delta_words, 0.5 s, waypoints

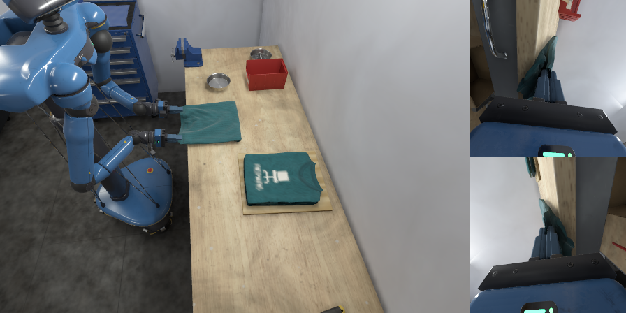R -261 1077 885, 98 14 11, -14 99 -2, 4. L -280 1077 1094, 98 14 11, 14 -99 1, 5. Base. Camera 1991, 2 81 58, 100 -3 0

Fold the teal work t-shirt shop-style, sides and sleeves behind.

R right 3 up 8 near 1 tipaway 0 close 4 L right 5 up 8 away 1 tipleft 1 close 5 B500500500
